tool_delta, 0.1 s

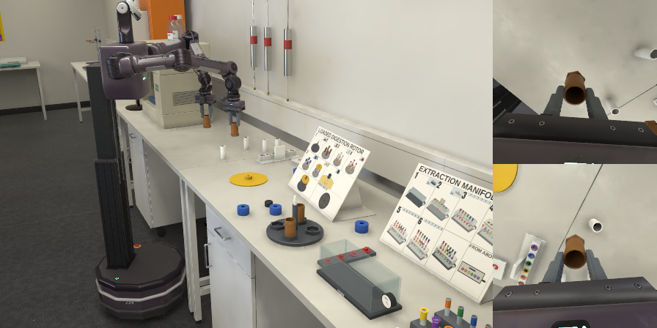R -77 610 2480, 0 100 0, -84 0 54, 37. L -238 610 2669, 0 100 1, 93 0 -36, 36. Base. Camera 810, -1 32 95, 100 2 0

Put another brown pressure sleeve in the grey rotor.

R498499501500501500463 L502501501500500500490 B491487500
